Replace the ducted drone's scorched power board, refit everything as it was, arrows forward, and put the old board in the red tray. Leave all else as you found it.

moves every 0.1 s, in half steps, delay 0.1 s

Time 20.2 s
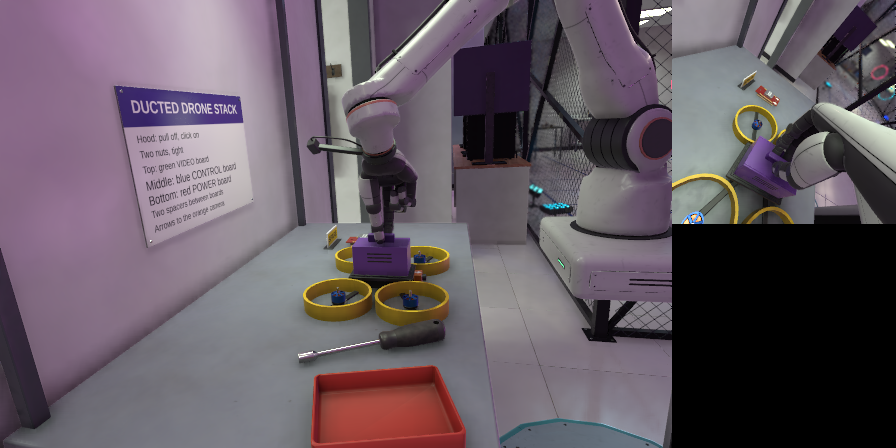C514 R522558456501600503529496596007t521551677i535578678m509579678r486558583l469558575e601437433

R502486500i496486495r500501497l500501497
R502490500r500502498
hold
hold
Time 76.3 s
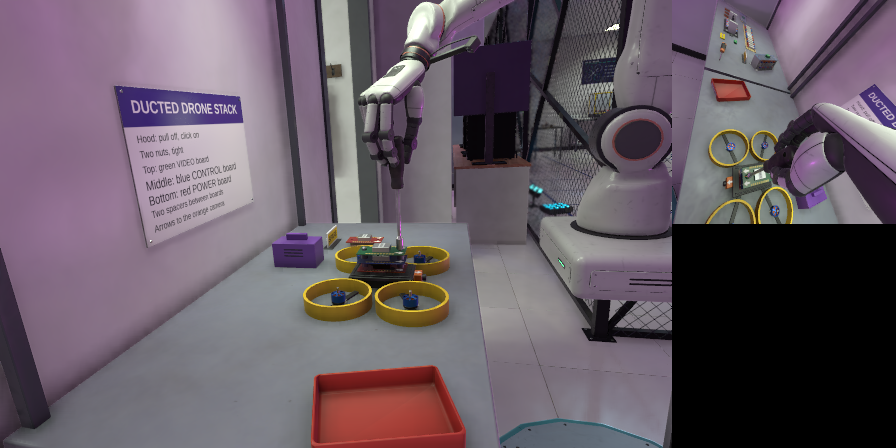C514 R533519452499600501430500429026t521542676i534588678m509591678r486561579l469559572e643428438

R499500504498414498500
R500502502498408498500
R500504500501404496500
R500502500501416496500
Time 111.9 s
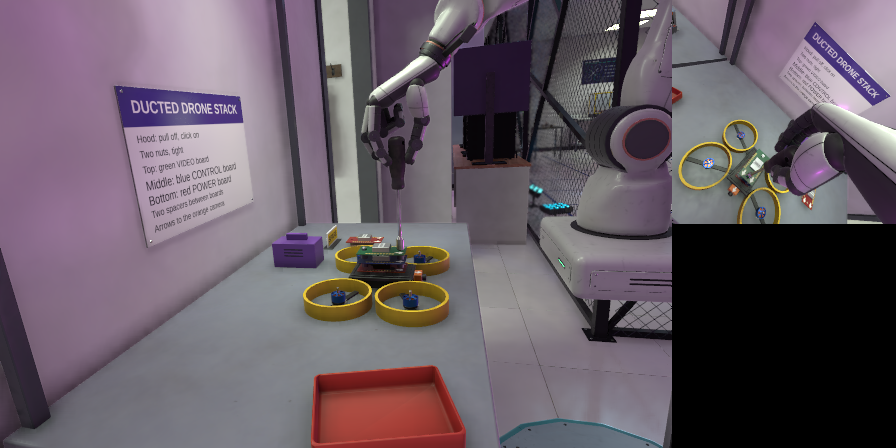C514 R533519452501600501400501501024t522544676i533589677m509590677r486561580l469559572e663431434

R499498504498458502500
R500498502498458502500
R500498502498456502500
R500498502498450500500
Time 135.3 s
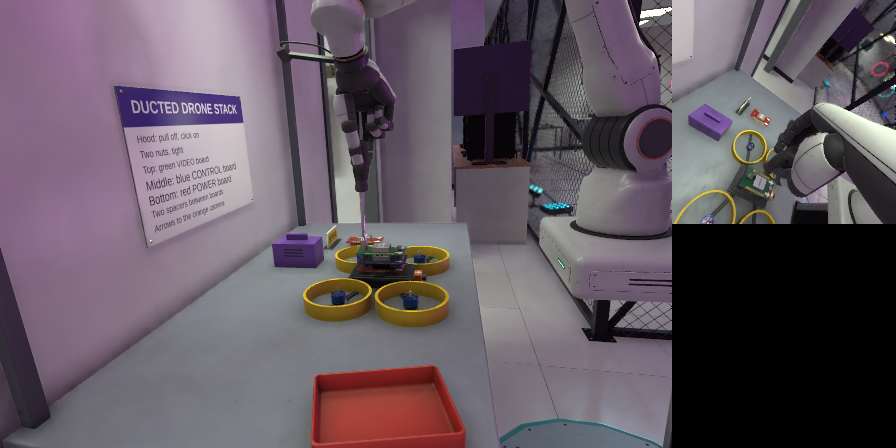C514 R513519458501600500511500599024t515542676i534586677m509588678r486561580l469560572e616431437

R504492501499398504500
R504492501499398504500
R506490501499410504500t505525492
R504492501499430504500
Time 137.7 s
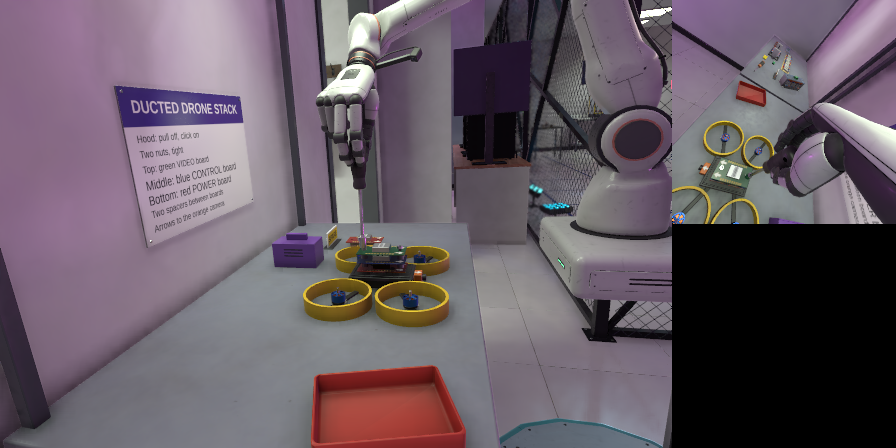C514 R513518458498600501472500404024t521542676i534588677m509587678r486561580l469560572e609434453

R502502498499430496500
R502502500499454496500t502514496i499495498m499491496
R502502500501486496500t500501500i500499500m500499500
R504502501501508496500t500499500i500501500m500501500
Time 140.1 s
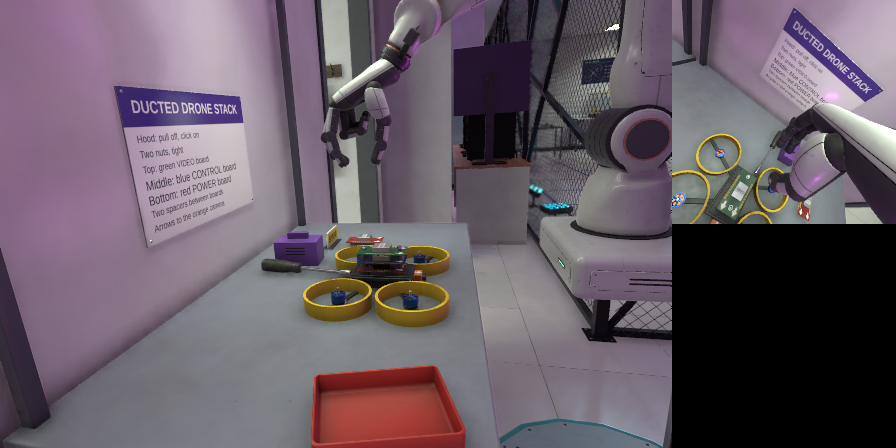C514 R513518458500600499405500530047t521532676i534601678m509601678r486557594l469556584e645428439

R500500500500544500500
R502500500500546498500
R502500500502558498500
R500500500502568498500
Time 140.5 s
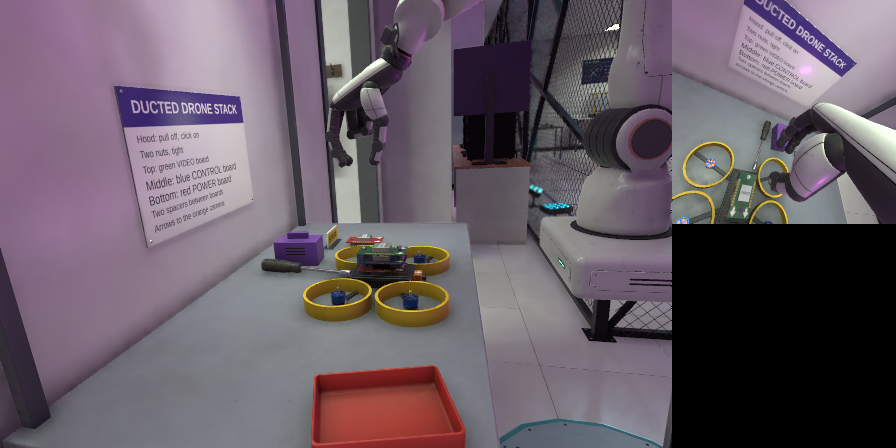C514 R514518458500600499421501562047t521532676i534601678m509601678r486557594l469556584e641428439

R500500500500578498500
R500500500500590498500
R500502500500596498500
R500502500501598496500
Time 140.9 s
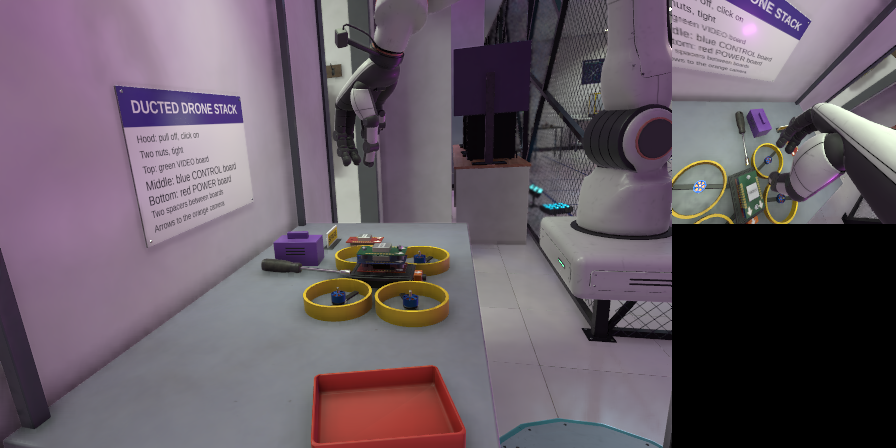C514 R513518458499600499472501596047t521532676i534601678m509601678r486557594l469556584e625429438

R500502500501600496500
R500502500499604496500
R502504500499604496500t501503500i500497500m500497500
R502504502499606496500t501505500i500495500m500495500
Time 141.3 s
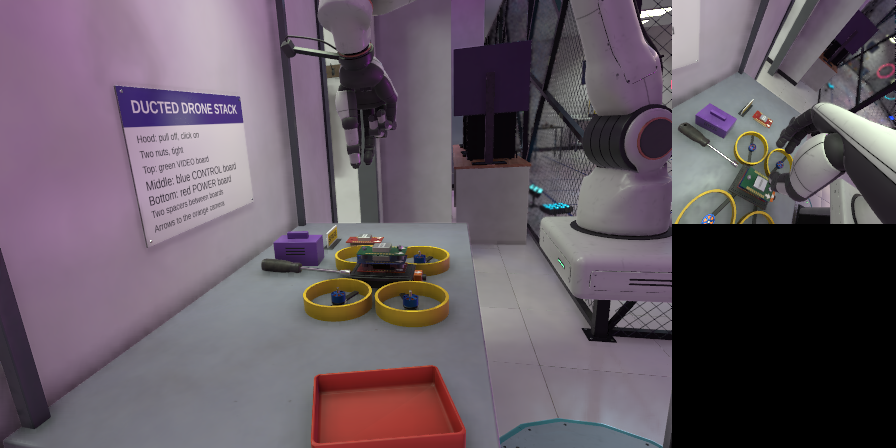C514 R513517458499600500546501589047t521532676i534601678m509601678r486557594l469556584e601436436

R502504502499600496500i500495500m500495500
R502502502496580497500t500501500i500499500m500499500
R502502500496558499500t500506499i500497499m500497499r500500498l501500498
R504500501498534500500t500501500i500497500m500497500r499500500l501500500
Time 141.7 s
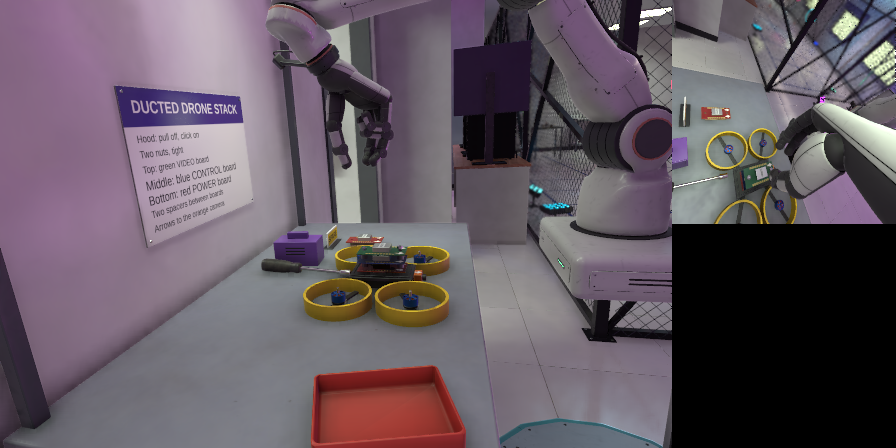C514 R513518459500600501589500546038t522537676i534596678m509596678r486557594l469556584e589444439

R504500501498516500500t500503500i500496500m500495500
Rt500502501i500497501m500496501r500500501
Ri500496500m500495500
R502498502500500500500t500504500i500495500m500495500
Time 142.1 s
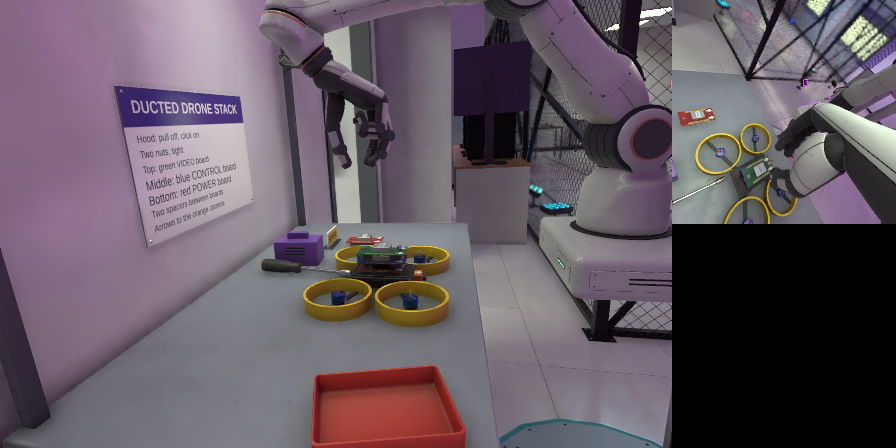C514 R513518458500600500595500530030t522541677i534592678m509591678r486557594l470555584e586446441

Rt500505500i500494500m500495500
Rt499505500i500495500m500495500
Rt499504500i500495500m500495500
Rt500505500i500494500m500495500
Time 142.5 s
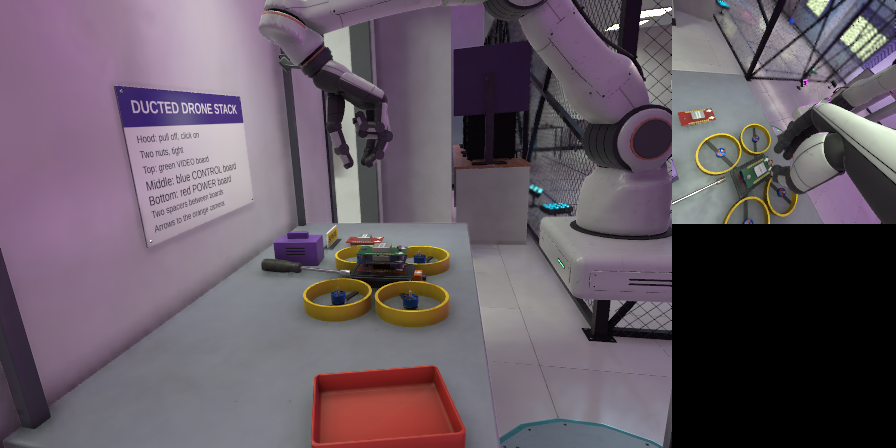C514 R513518459500600500595500530018t521546677i534585678m509584678r486557594l470555584e586446441

Rt500505500i500495500m500495500
Rt500505500i500494500m500495500
Rt500505500i500494500m500495500
Rt500505500i500494500m500495500
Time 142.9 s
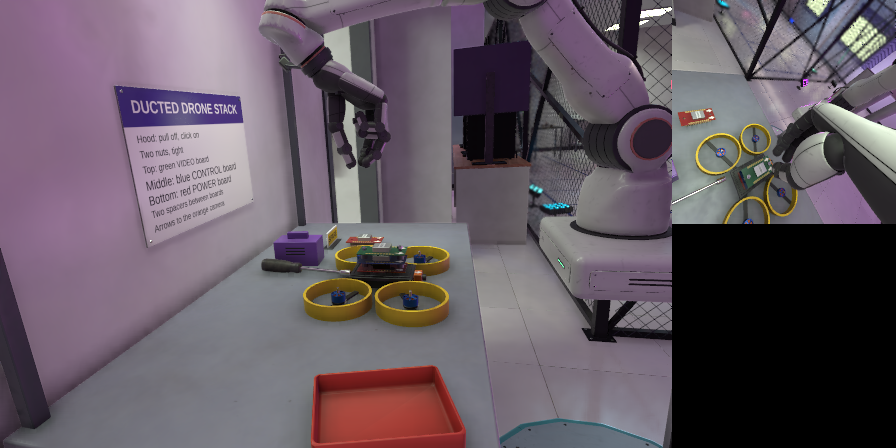C514 R513518459500600500595500530006t521552677i534578678m509578678r486557594l470555584e586446441

Rt500498500i500505500m500505500
Rt500491500i500513500m500513500
Rt500485500i500518501m500518500
Rt500482500i500518500m500518500
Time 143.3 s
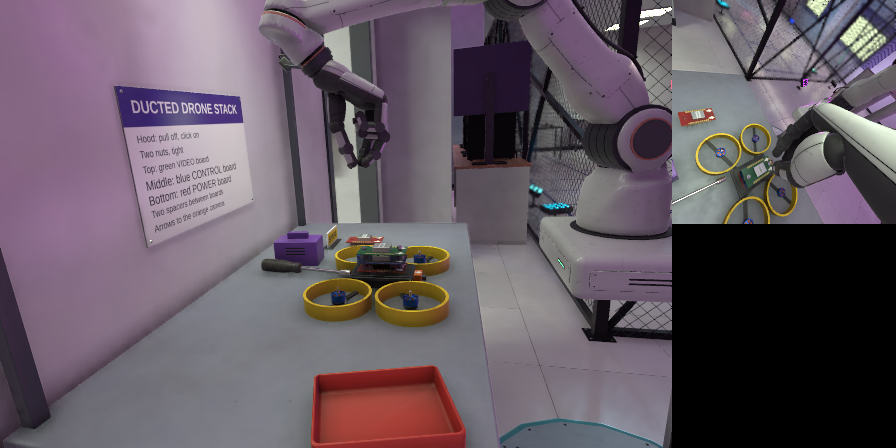C514 R513518458500600500595500530015t521549677i534584678m509585678r486557594l470555584e586446441

Rt500483500i500517499m500517500
Rt500488500
hold
Ri500502500
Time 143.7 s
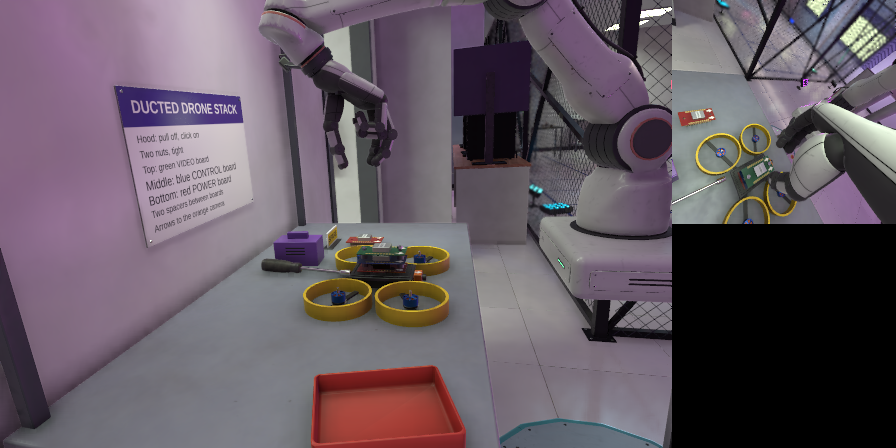C514 R513518458500600500595500530053t521530677i534603678m509604678r486557594l470555584e586446441

hold
hold
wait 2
R496506509500494500500t500505500i500497500m500496500
R490514520500486498500t500510500i500492500m500491500
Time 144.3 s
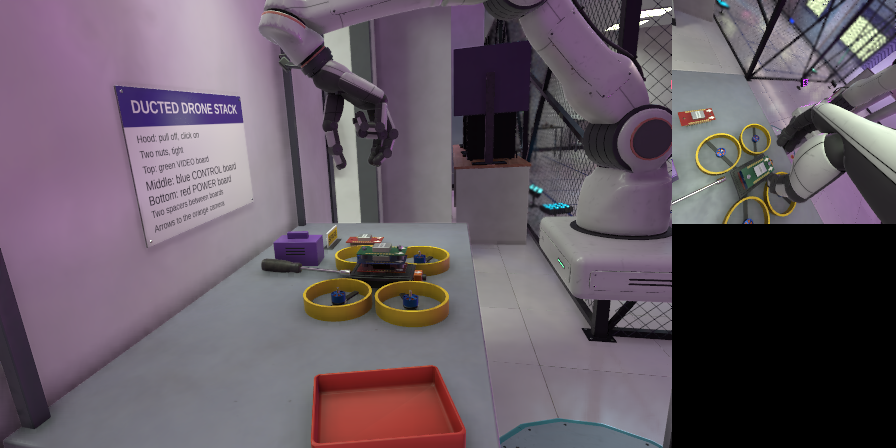C514 R512518459500600500595500532053t521529677i534604678m509604678r486557594l470555584e585446441

R475528540502472498500t500513500i500489500m500488500
R464540556502460498500t500510500i500489500m500494500
R458550565502454498500t500503499i500499500m500498499r500500499
R454554572502450500500t500501500i500499500m500497500r499500500
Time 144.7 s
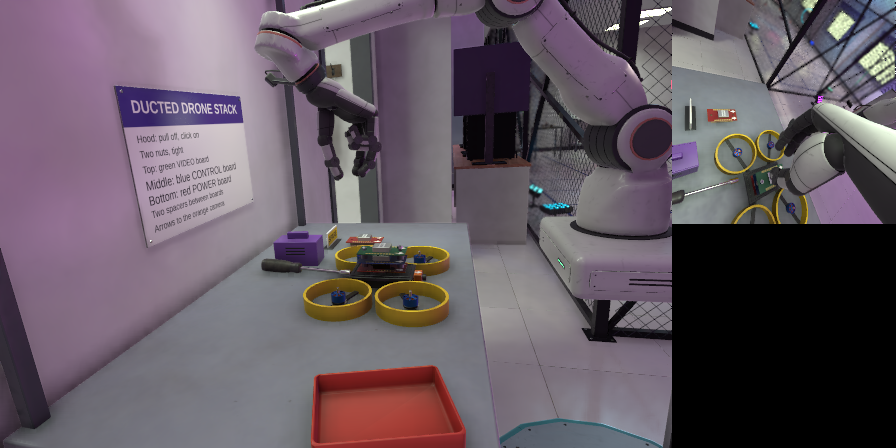C514 R505527470503600501583497556030t522542677i534592678m509594678r486557594l470555584e581450442

R452554574502448502500t500501500i500499500m500498500r500501500
R452554576504448503500t500506499i499495499m500496499r500501498l500500498
R452556576504446503500t500501500i500499500m500498500r501500500l500500501
R452554574504448503500t500502500i500499500m500498500r500499500l500500501
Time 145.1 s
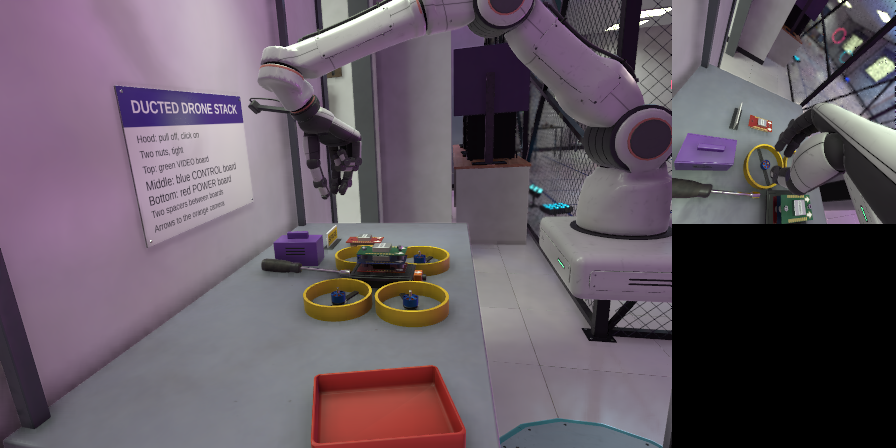C514 R494540486504600502554496584024t522545676i533590677m509590677r486558593l470556584e578453445

R455548568501452504500t500505499i500498500m500497500r500500498l501500498
R461544561501456504500t500499500i500499500m500500501r499500501l501500500
R472530547501468504500m500501500r500500501
R484518529503480505500l500500502
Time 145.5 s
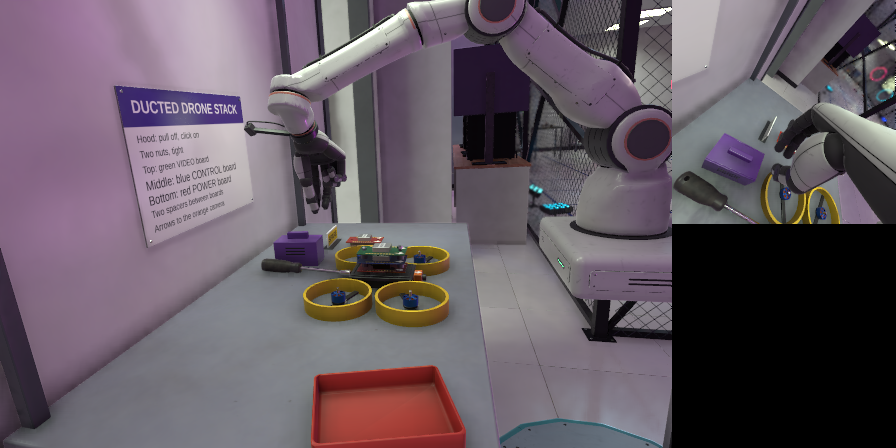C514 R485550499503600502526497596024t521545676i533589678m509590678r486557593l470555584e577455449

R493506513503490505500
hold
hold
hold
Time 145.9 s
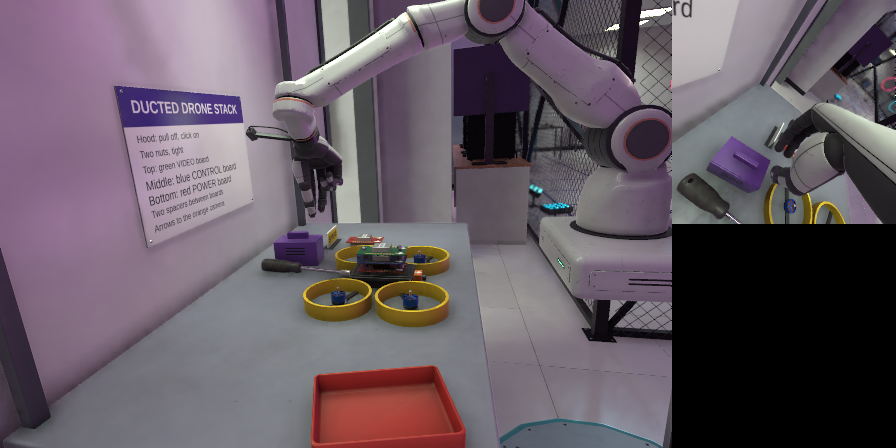C514 R484551501501600504522496598026t521543676i533590678m509590678r486557594l470555585e577454449

R489506502
R474514505
R456528507
R445540507500500502500
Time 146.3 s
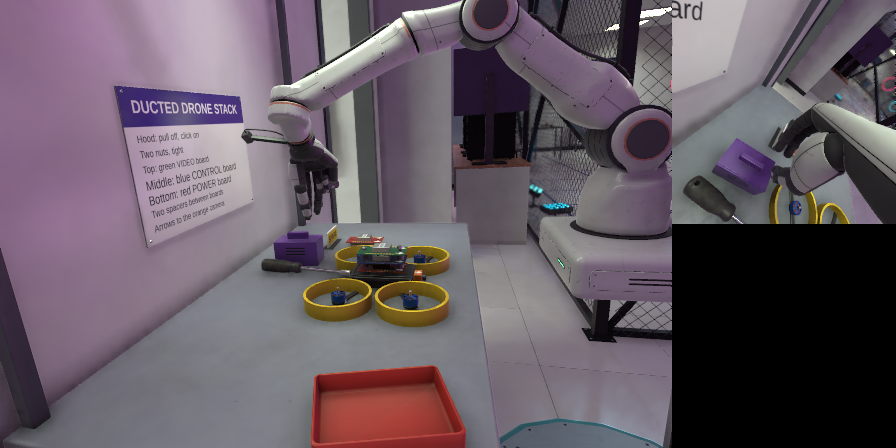C514 R478554502501600504522496597026t521543676i533590678m509590678r486557594l470555585e572460450

R456550505
R477550503
R492540500
R500526500
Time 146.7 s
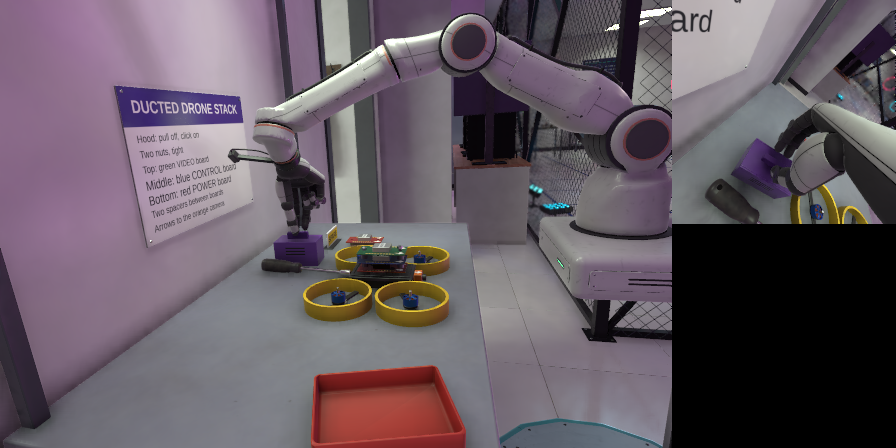C514 R471565502501600504522496597026t521543676i533590678m509590678r486557594l470555585e565469451

hold
hold
R502498500
Rt500502500i500499500m500498500
Rt500504500i500496500m500496500
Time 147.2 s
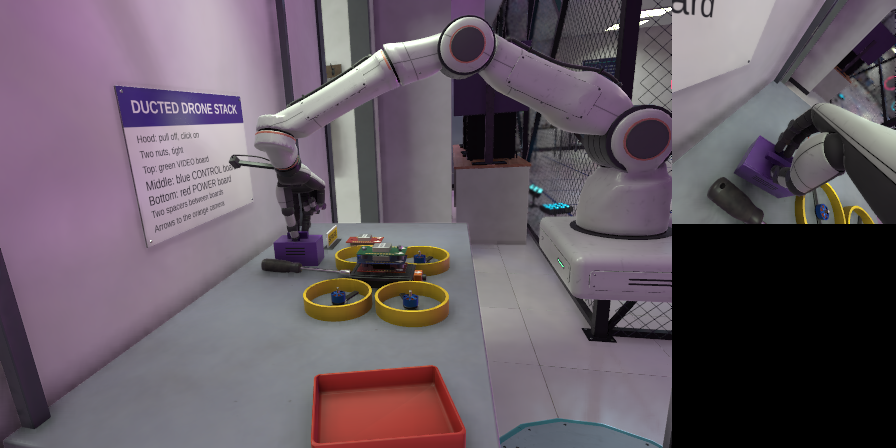C514 R472566502500600504522496598025t521543676i533590678m509590678r486557594l470555585e565470451

Rt500504500m500496500
Rt500504500i500496500m500495500
Rt500503500i500496500m500495500
Rt500503500i500496500m500495500
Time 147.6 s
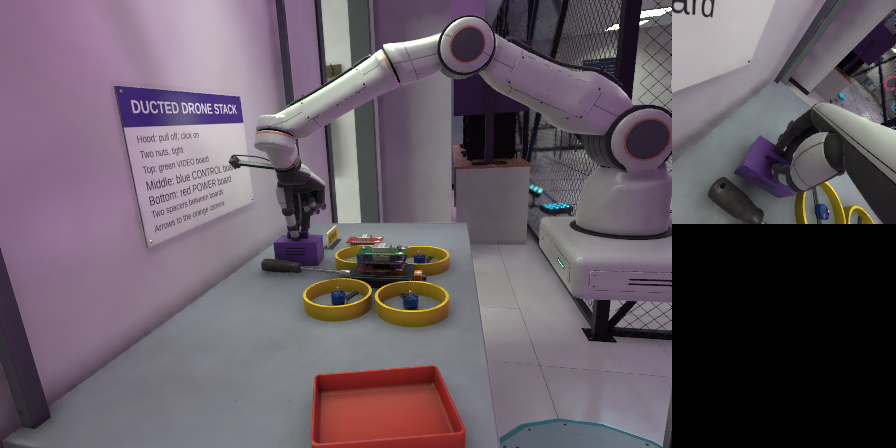C514 R471566502500600504522496598015t522548676i534585678m509584678r486557594l470555585e565470451

Rt500503500i500496500m500495500
Rt500504500i500496500m500495500
Rt500499500i500496500m500501500
Rt500501500i500500499m500499500
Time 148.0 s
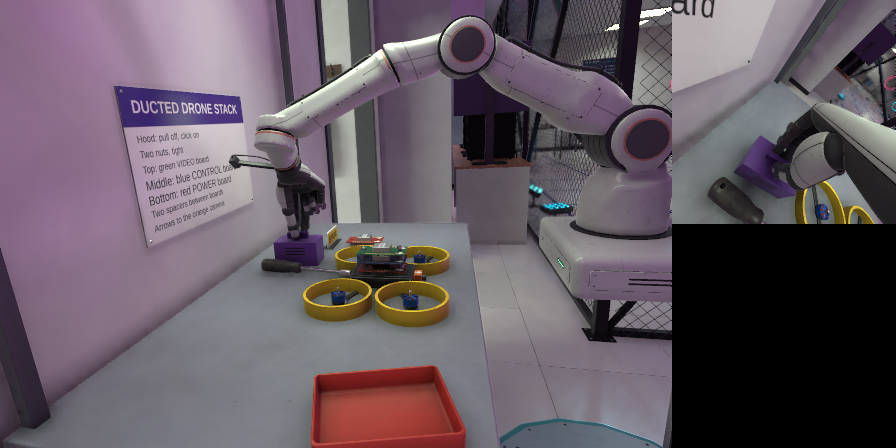C514 R471566502500600504522496598010t522549677i534581678m509580678r486557594l470555585e565469451

Rt500509497i499498499m500496498r500500498l500500498
Rt501517495i499495498m500492497r500500496l501500496
Rt502521493i498491497m499490495r500500496
Rt502519494r500500496l501501496
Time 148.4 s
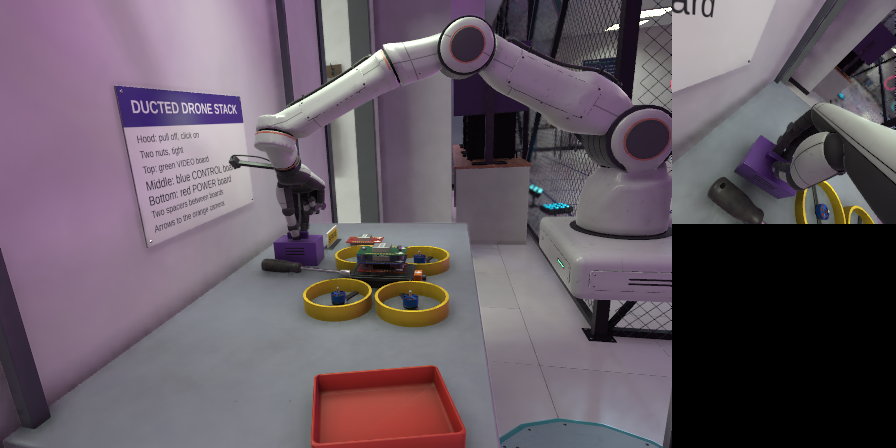C514 R471566502500600504522496598008t522551676i534581678m509580678r486557590l470556582e565470451

Ri498491497r500500496l501501496
Rr500500496
Rr500501496l500501497
Rr499501496l500501497
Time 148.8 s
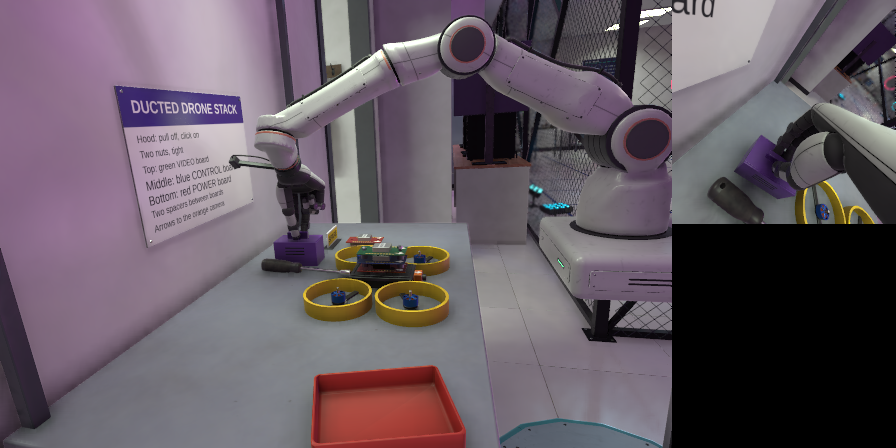C514 R471566502500600504522496598007t522551676i533580678m509580678r487557586l470557577e565469451

R502490500
R501482504t501517494m500491496r499501496l500501497
R498476518500502500500
R497478534500504500500
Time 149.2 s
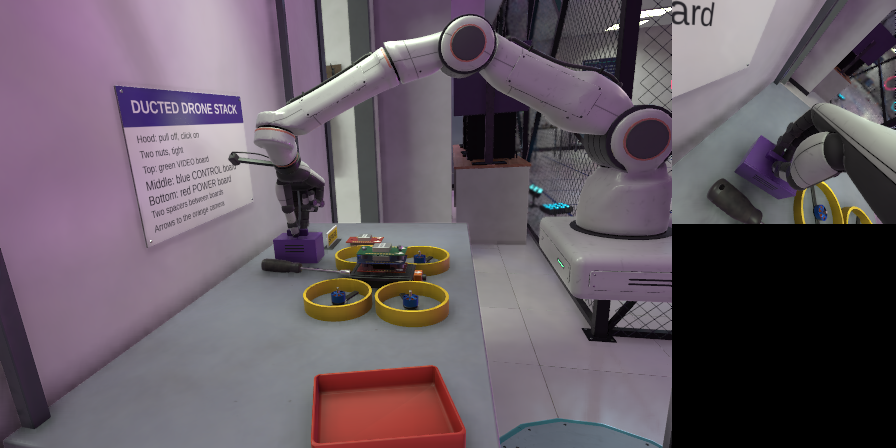C514 R471563504500600504522496597007t522551676i533580678m509580678r486558581l469558574e566469452

R493486552498506500500i499492497r500502499l500501498
R489494561500506500500r500502499
R492506547500504500500t501516495r500502499
R496510528r500502499
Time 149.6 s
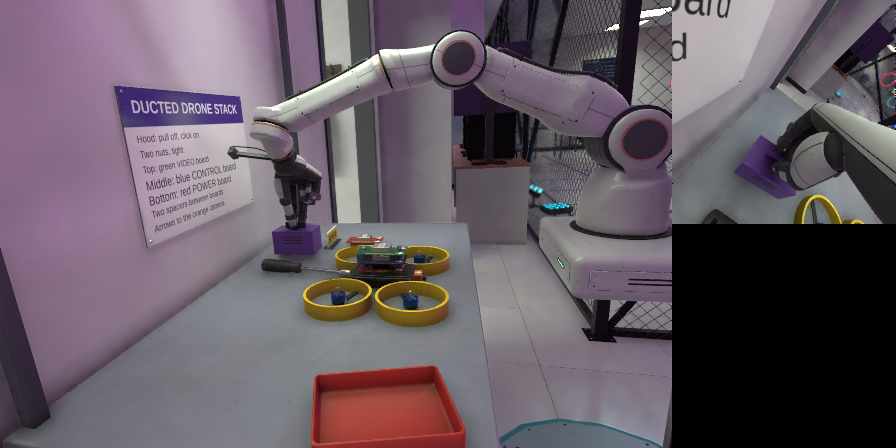C514 R469563515501600503526497596007t522551676i534580678m509580678r486560580l469559572e563476457

R500506510
hold
hold
hold
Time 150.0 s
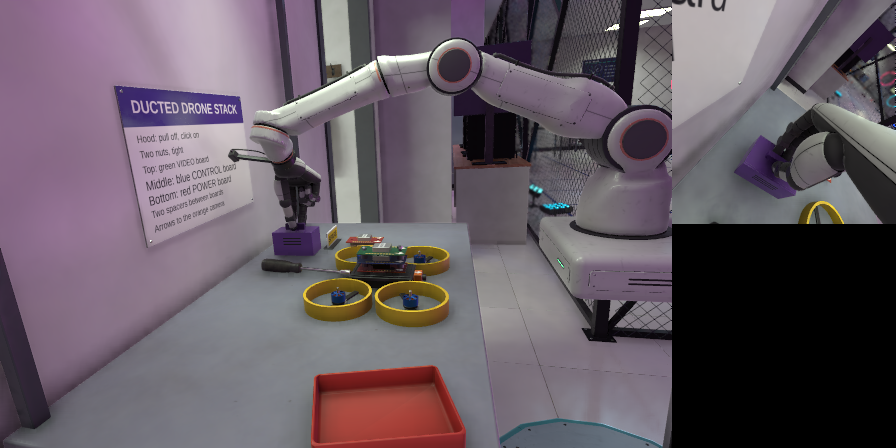C514 R469564516501600503526497596007t522551676i534580678m509580678r486561579l469559572e562477458

hold
R502506500500504500500
R504514501500506500500
R504516501
R502510500
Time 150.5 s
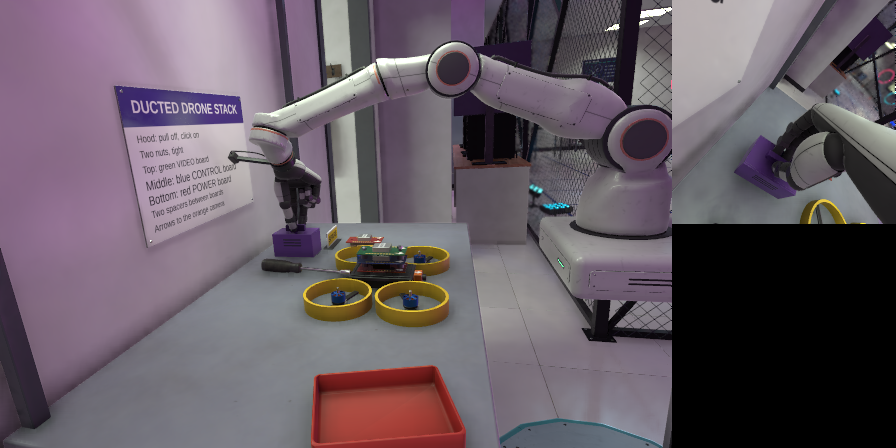C514 R469566516501600503529497596007t522551676i534580678m509580678r486561579l469559572e561479458

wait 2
R502500500
R502498500t501512496i499495498m499494497
R502496500t500504499i500498499m500498499
Rt500499500i500501500m500501500
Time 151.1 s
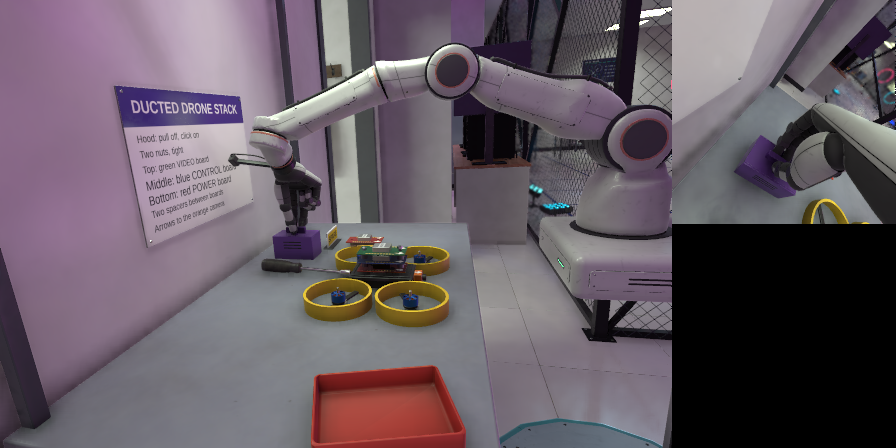C514 R469566516501600503529497596008t522551676i534580677m509580678r486561579l469559572e561479458

Rt500499500i500501500m500501500
R502496498t500498500i500502500m500502500
Rt500498500i500502500m500502500
Rt500495500i500506500m500507500r500499502l500499502
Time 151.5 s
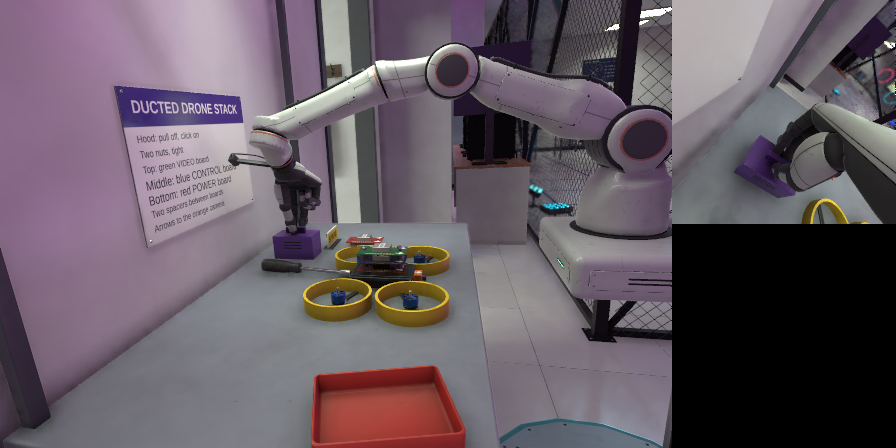C514 R469566516501600503529497596013t521548676i534583677m509582678r486561579l469559572e561479458

Rt500494500i500508500m500509500
Rr500497508l500499506
Rt500497500r500498506l502496506
R504496501l501498508
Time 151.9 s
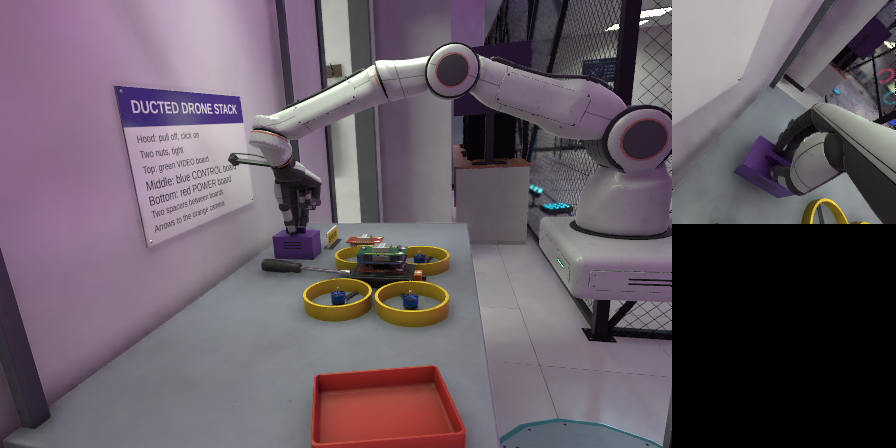C514 R469566516501600503529497596027t521543676i534590677m509591678r486558586l469557577e561479458

R504488501r500498505
R502474500t500498500i500503501m500502500l500501504
R504456493t500492500i500508501m500507500r500498504
R506442481t500491500i500509500m500509500r500500503l501500502
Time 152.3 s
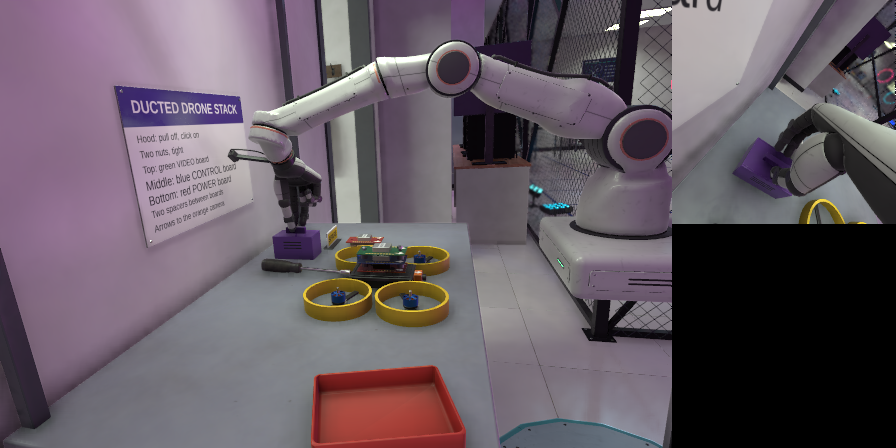C514 R469561516501600503529497596033t521540676i534594678m509594678r486556591l469556583e562477457

R512452451500504500500l501499501
R519480420500506500500r500501502l501499501
R521500400500506500500
R520504402500506500500
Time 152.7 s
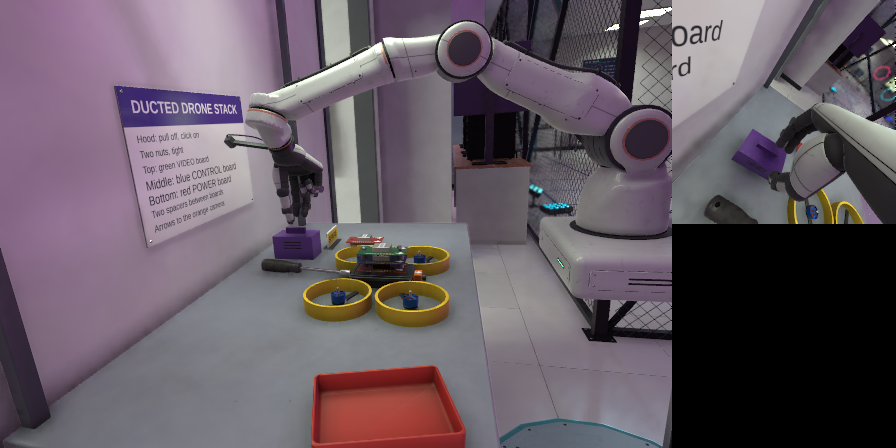C514 R472555500500600504532496595046t521533676i534600678m509601678r486557594l470555585e566469450

R521504408498506498500
R519504418498506498500
R515502440
R512502464
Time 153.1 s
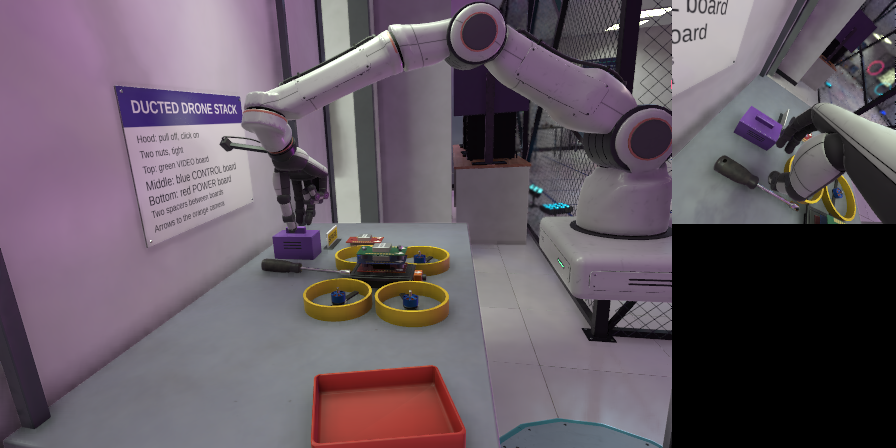C514 R475556483500600504535496593046t521533676i534600678m509601678r486557594l470555585e567466443

R507500485498502500500
hold
hold
R502498500
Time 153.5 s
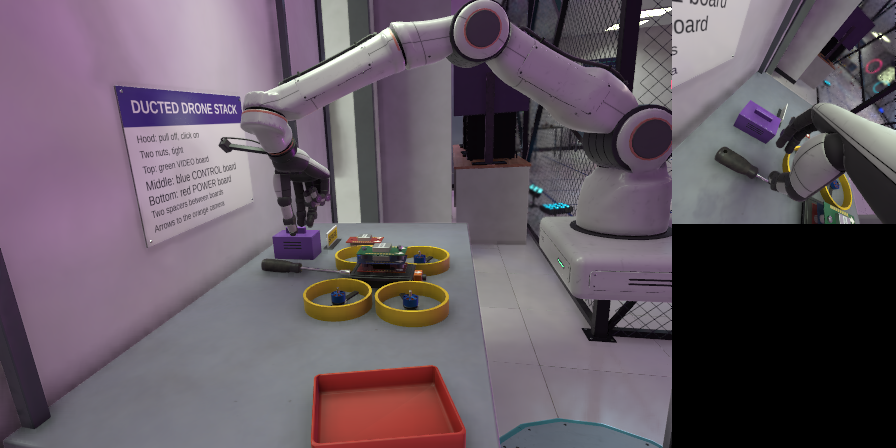C514 R475556481501600504536496593046t521533676i534600678m509601678r486557594l470555585e567465442

hold
hold
R495508503
R484520507
R471538512
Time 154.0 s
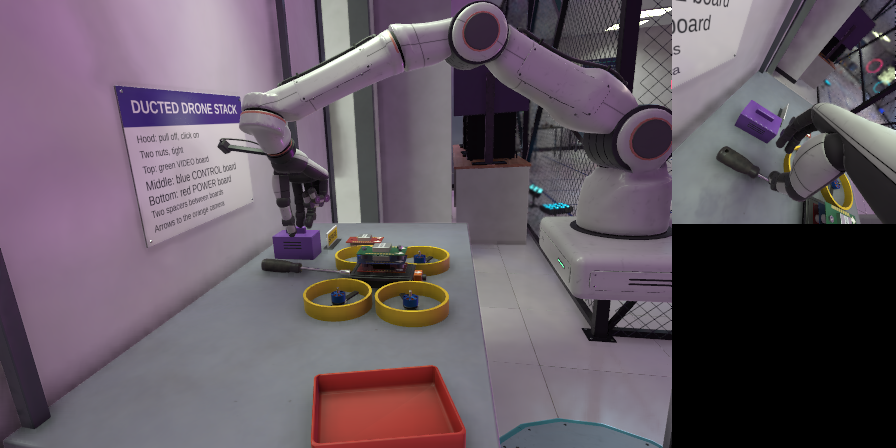C514 R474558482501600504536496593046t521533676i534600678m509601678r486557594l470555585e565468442

R458550516500498500500
R451560518
R451560518
R462558517
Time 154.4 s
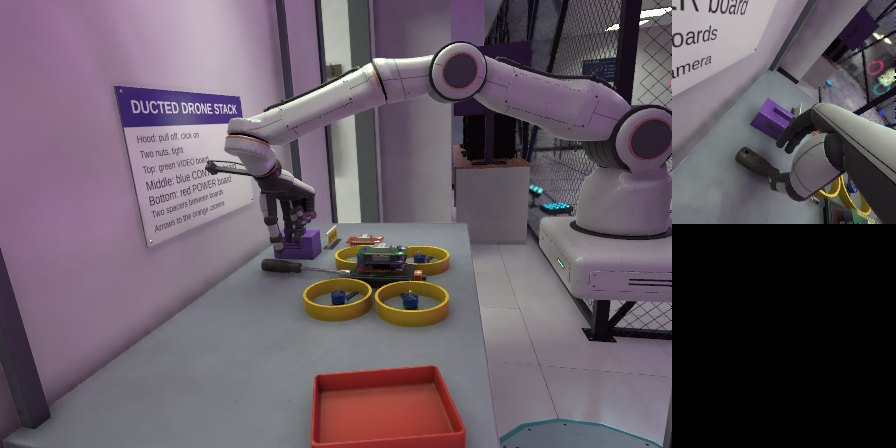C514 R463571485502600503536496593046t521533676i534600678m509601678r486557594l470555585e556487444

R475552511
R487546505
R493538503
R500526502
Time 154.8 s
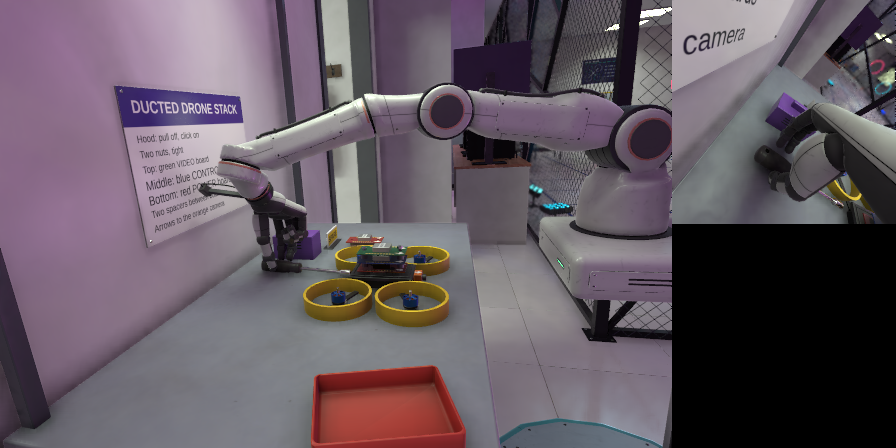C514 R459582487502600504536496593046t521533676i534600678m509601678r486557594l470555585e553500445

R502514500
R502506500
hold
hold
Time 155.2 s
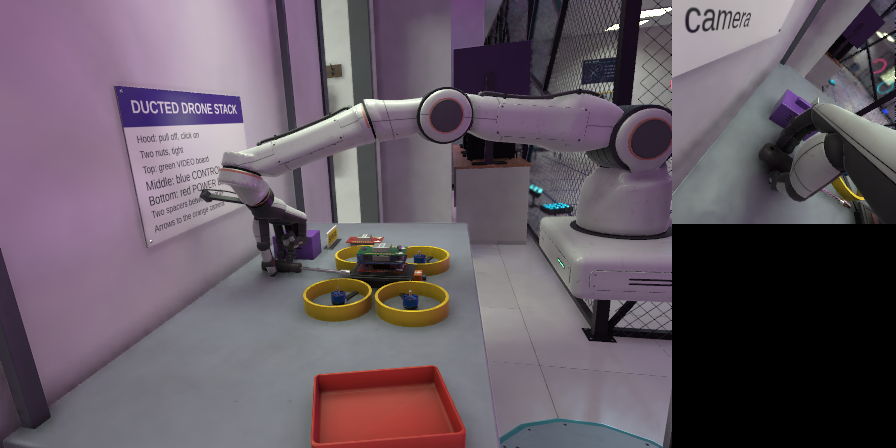C514 R459583487501600503535497593046t520534676i534600678m509601678r486557594l470555585e553500445

Rt501498501
Rt501499501m500499500
R504500501500500498500t501503500i499499500m499497499r500501499l500500499
R504498501t502507499i499497500m499496499r500500496l500500496
R504496501t502509498i499496499m500495498l501500496
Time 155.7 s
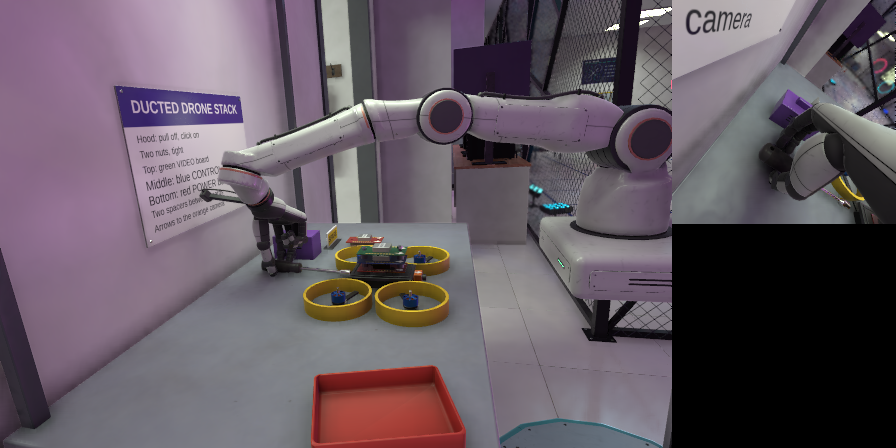C514 R459583487501600503535497594041t521536676i533599678m509598677r486557592l470555583e553500445

Rt501509498i500496499m500496499r500500496l501501496
Ri500497500m500497500r499500496l501501496
Rr499500496
Rt500504500i500497500m500497500r500501496l500501497
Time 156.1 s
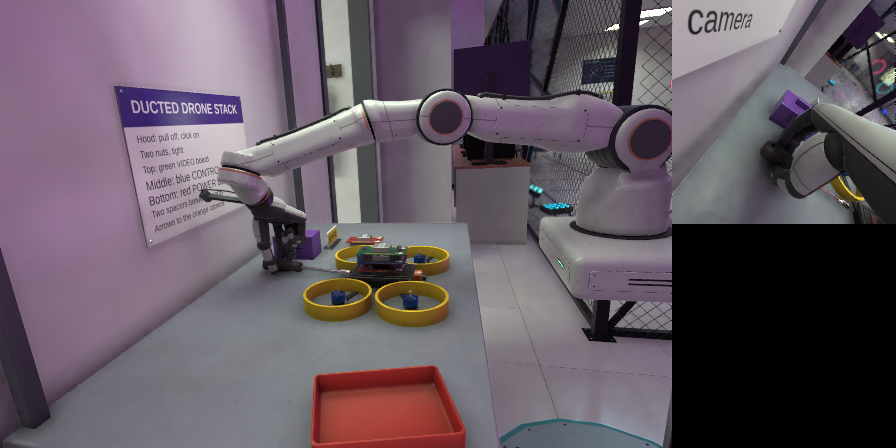C514 R459583487501600503535497594033t522542675i533596678m509595677r486557587l470556578e553500445

Ri500497499m500496499r500501496l500501497
Rt500505499i500496499r500501496l500501497
Rt500507499m500496499r500501496l500501497
R504498501l500501497
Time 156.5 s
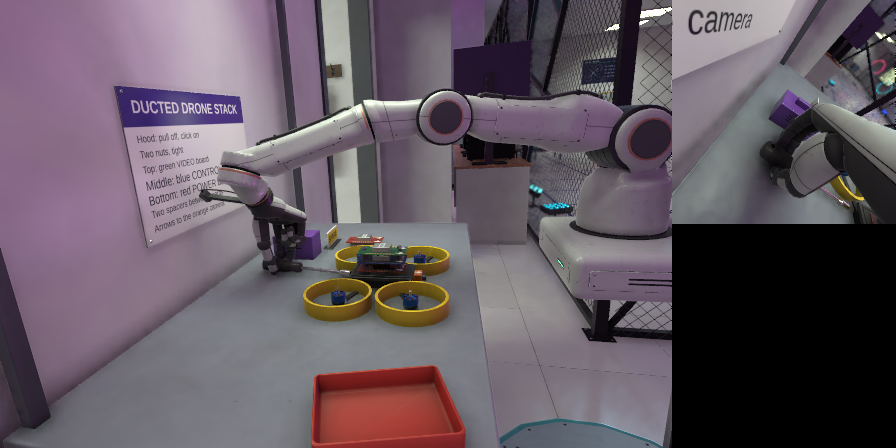C514 R459583487501600503535496594031t522541676i533594677m509594677r486558582l469558574e553500445

Rr499502498l500501498
Ri500497500l500501499
Rt501508498i500496500m500496499r499502499
Rr500502499
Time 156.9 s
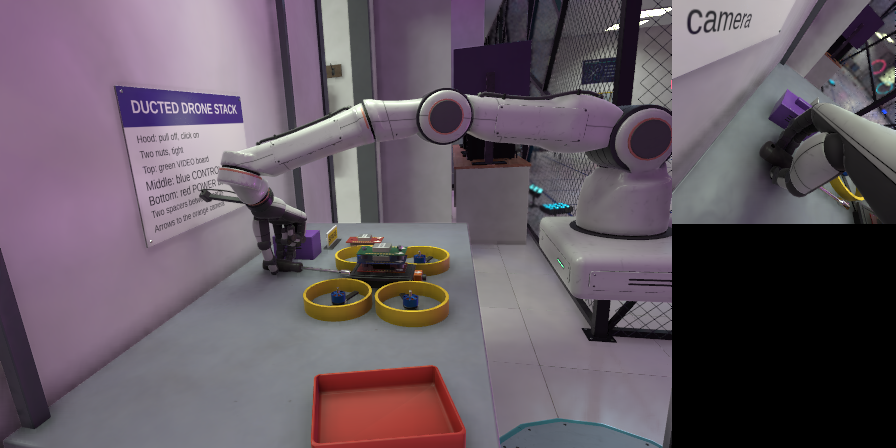C514 R459582487501600503535496593031t522542676i534594678m509593677r486559580l469559572e553500445

hold
hold
R504484501t500506498i499497499
R504466499t500505499m500497500
R504442499i500498500m500498500
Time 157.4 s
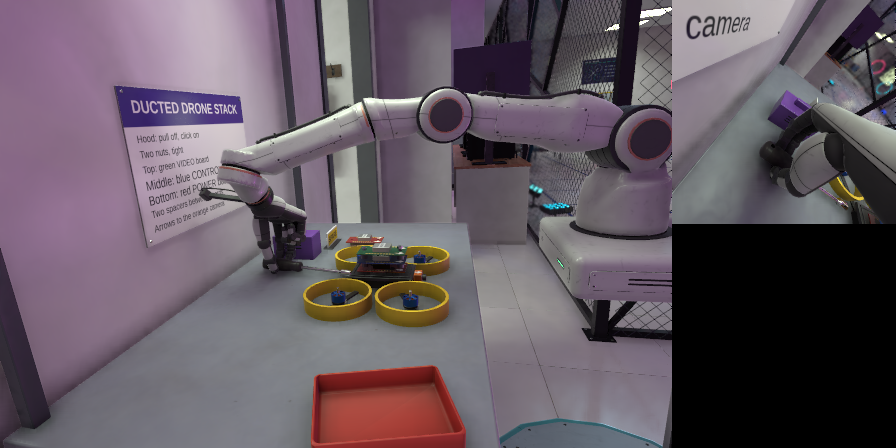C514 R459580486501600503535497593031t522541676i533593678m509593677r486561580l469559572e553498445

R504426499t500504500i500499500r500500501l501499501
R508420500r500499502l501499502
R509420498t500503499r500499503l501499503
R511422496
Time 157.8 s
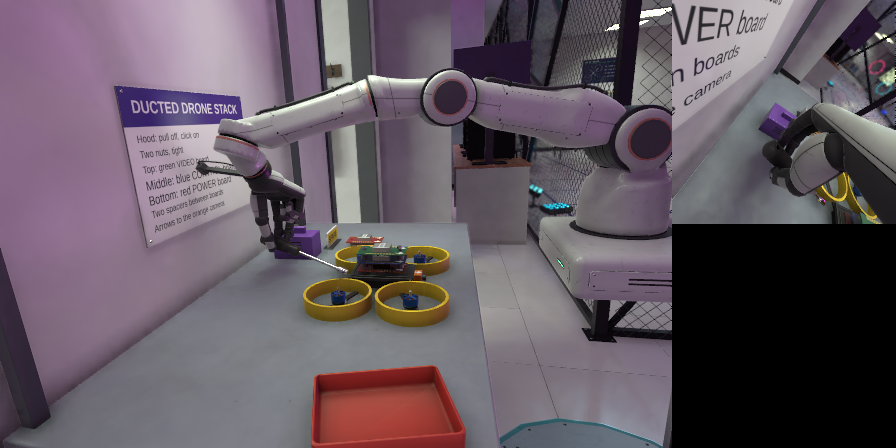C514 R460565486501600503535497593031t522541677i533593678m509594678r486560581l469558574e555492445

R515420497r500500502l501499502
R519422496m500497499r500499502
R524422495l501500501
R528426492i500499500l500500501
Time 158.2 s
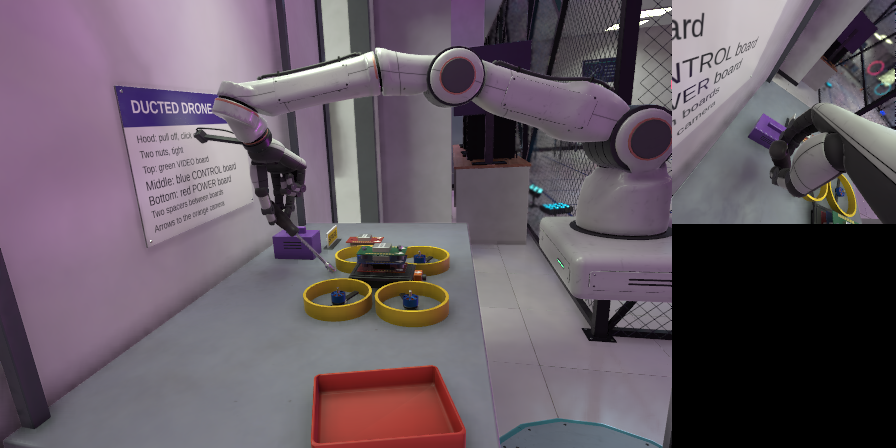C514 R463546485501600503535497594030t522542676i533593678m509594678r486559584l470557576e559480444

R535430489
R541446488r499500501
R543464489l501500501
R530490492498500500500r500500501
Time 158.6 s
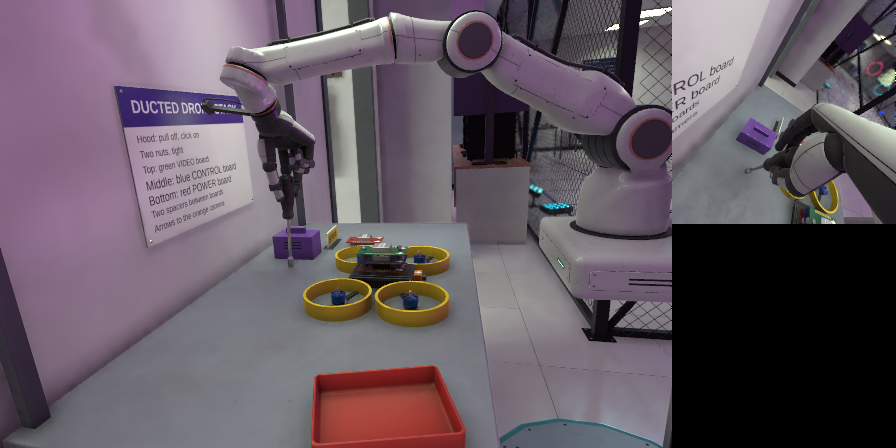C514 R471535482501600503535497594029t522542676i533592678m509593678r486559585l469557577e567466442

R513508499496500501500
R504518503
R504516503496500499500
R504510501
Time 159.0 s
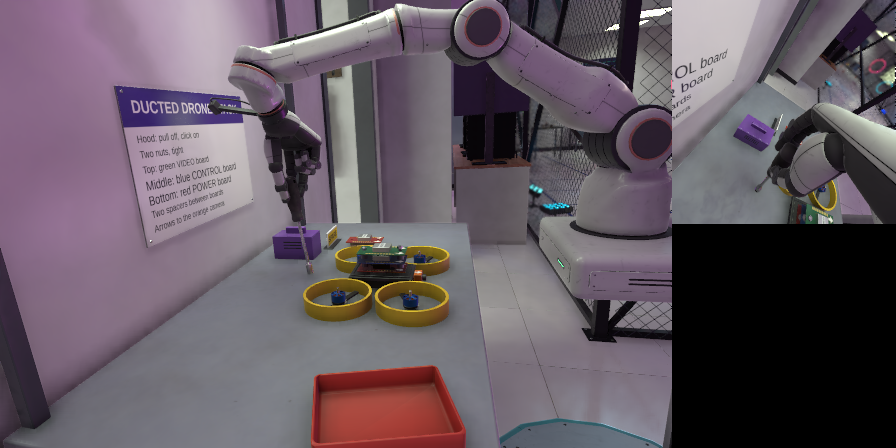C514 R472538481500600501535499594029t522542676i533592678m509593678r486559586l470557578e568465443

hold
hold
R509498496
R516498491
